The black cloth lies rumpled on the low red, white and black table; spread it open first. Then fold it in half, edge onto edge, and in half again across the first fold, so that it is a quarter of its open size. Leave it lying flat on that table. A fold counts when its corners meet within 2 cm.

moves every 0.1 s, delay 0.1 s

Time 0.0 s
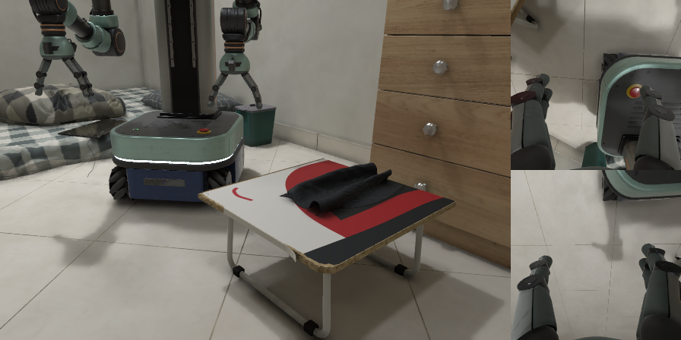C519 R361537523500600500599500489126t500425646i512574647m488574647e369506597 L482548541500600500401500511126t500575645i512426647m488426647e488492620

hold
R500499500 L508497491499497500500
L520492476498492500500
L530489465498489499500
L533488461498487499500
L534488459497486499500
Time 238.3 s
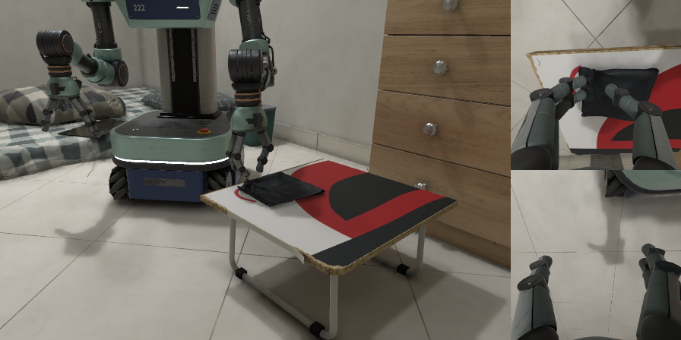C519 R361564523500600500599500489126t500425646i512574647m488574647e369532598 L494570462507599490581500558027t500522645i512479647m488478646e497527546

L492487495494498495500
hold
L500499500499500500500
hold
hold
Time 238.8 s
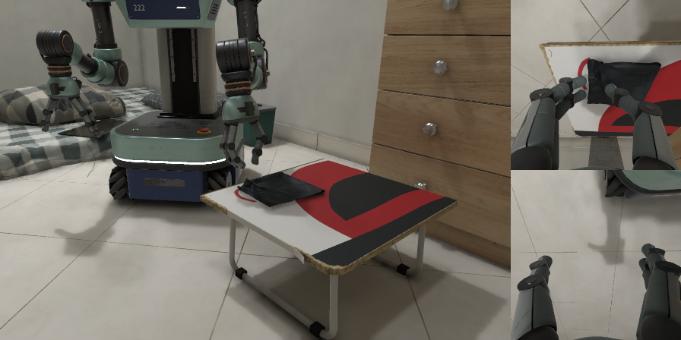C519 R361564523500600500599500489126t500425646i512574647m488574647e369532597 L492567461512598484580500560027t500522645i512479647m488478646e493527547

L503501501500508500500
L507502502501516501500
L508503503501520502500
L508503503501520502500
L508504503501519501500
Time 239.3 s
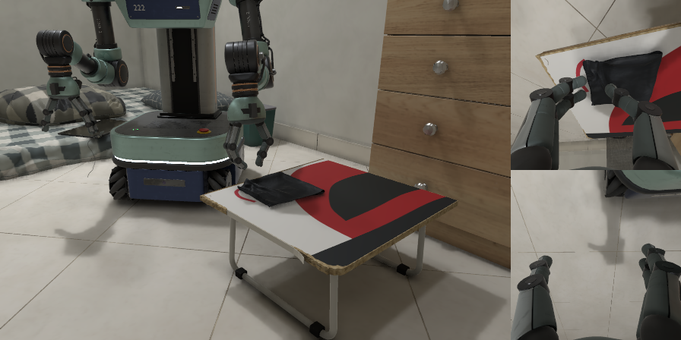C519 R361564523500600500599500489126t500425646i512574647m488574647e369532598 L495569462506598483593501537027t500522645i512479647m488478646e500527549

L508504502501520501500
L507503502500520502500
L508503503500520502500
L508503503501519502500
L507503502501517502500
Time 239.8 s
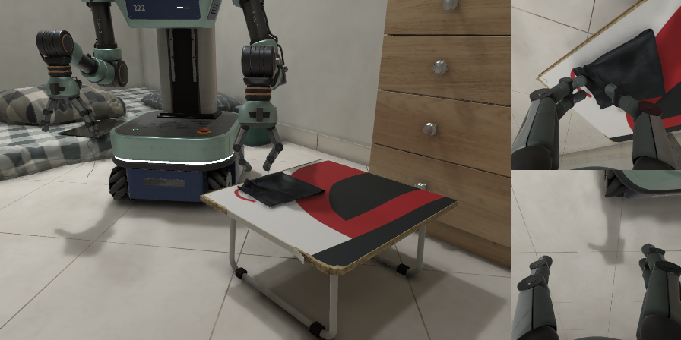C519 R361564523500600500599500489126t500425646i512574647m488574647e369532598 L499571463497599484600503502027t500522645i512479647m488478646e508526550

L504501501500512501500
hold
L500499501
hold
Lt500491500i500489500m500489500
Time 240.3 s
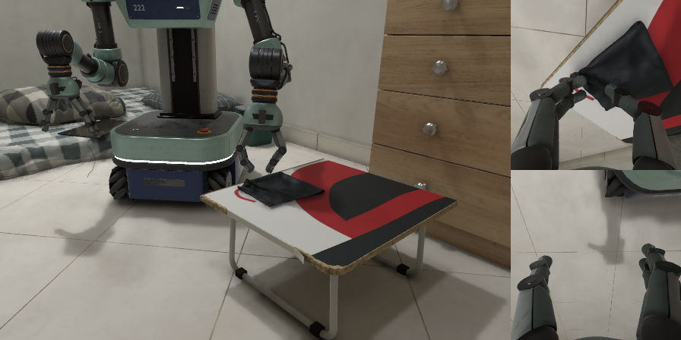C519 R361564523500600500599500489126t500425646i512574647m488574647e369532597 L500572463495599485600504491027t500522645i512479647m488478646e511525550

Lt500490500i500488500m500482502
Li500488500m500482502
Li500492500m500482501
Li500496500m500481500
Lm500481499
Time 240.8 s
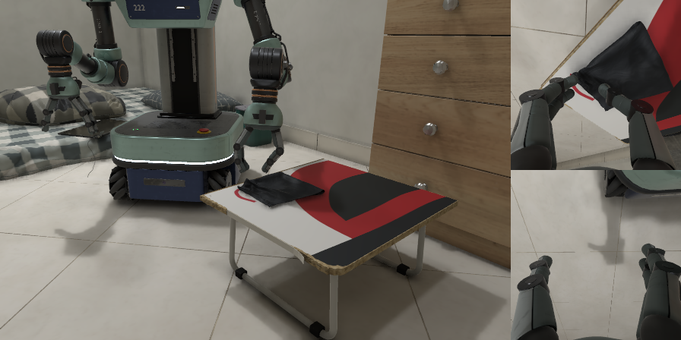C519 R361564523500600500599500489126t500425646i512574647m488574647e369532598 L500572463495599485600504492036t500512645i512465647m488454648e511525550

Lm500485499
Lm500488499
Lm500491499
Lm500492499
Lm500494499
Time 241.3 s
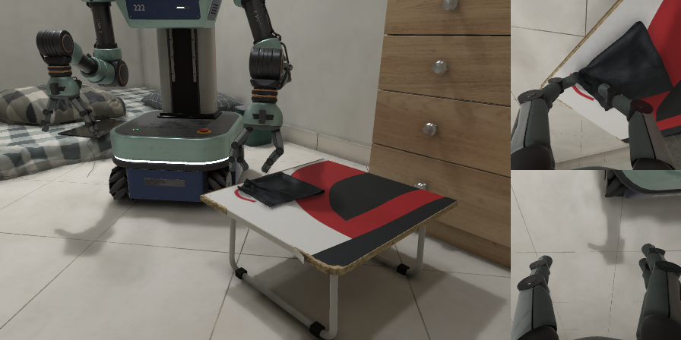C519 R361564523500600500599500489126t500425646i512574647m488574647e369532598 L500572463495599485600504492045t500512645i512465647m488435647e511525550

hold
hold
L496485502498498497500t500526500i500496500m500528500
L493470504495495495500t500535500i500487500m500520500
L492463505493494494500t500536501i500479500m500507499
L492465505493494493500t500528499i500481500m500492499
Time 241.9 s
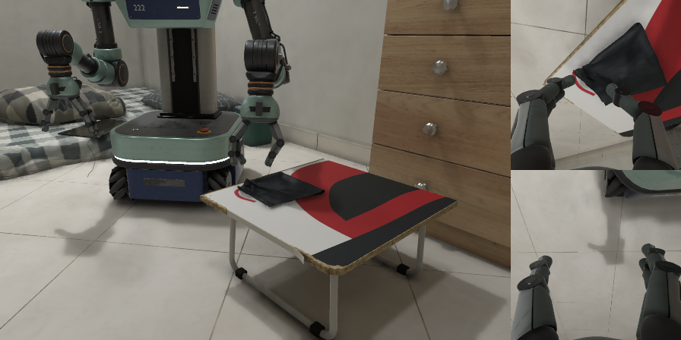C519 R361564523500600500599500489126t500425646i512574647m488574647e369532598 L498564464500598480600499496066t500538646i512457647m488451647e509526552

L490463506492493492500
L489461506492493492500
L489461506492493492500
L490464505492493492500
L493477504495496495500
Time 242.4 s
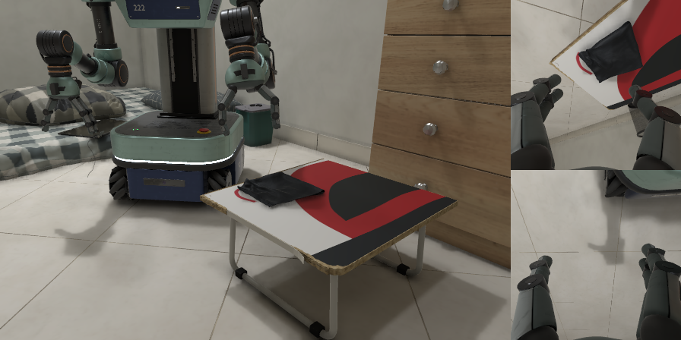C519 R361564523500600500599500489126t500425646i512574647m488574647e369532597 L493544467516593467599486509099t500559646i512442647m488442647e493530554

L497491502498498498500
hold
hold
hold
hold
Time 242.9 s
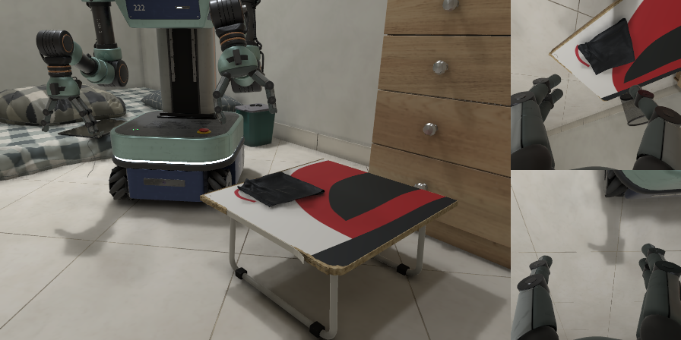C519 R361564523500600500599500489126t500425646i512574647m488574647e369532597 L492541467520591464598483513100t500559645i512442647m488442647e490530554

hold
hold
hold
hold
hold
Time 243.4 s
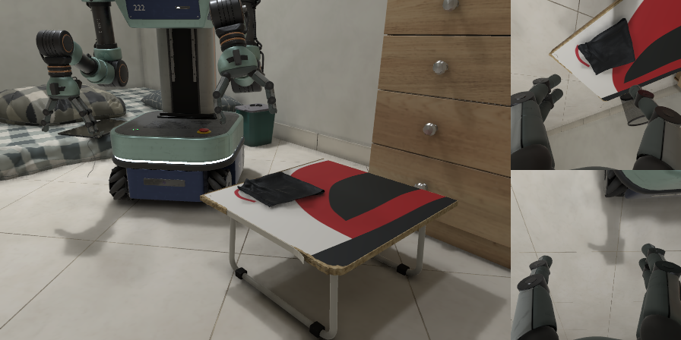C519 R361564523500600500599500489126t500425646i512574647m488574647e369532598 L492541467520591464598483513100t500559645i512442647m488442647e490530554

hold
hold
hold
hold
hold
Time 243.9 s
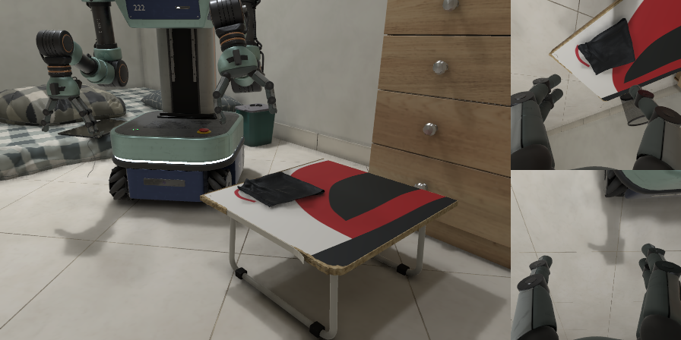C519 R361564523500600500599500489126t500425646i512574647m488574647e369532598 L492541467520591464598483513100t500559645i512442647m488442647e490530554

done
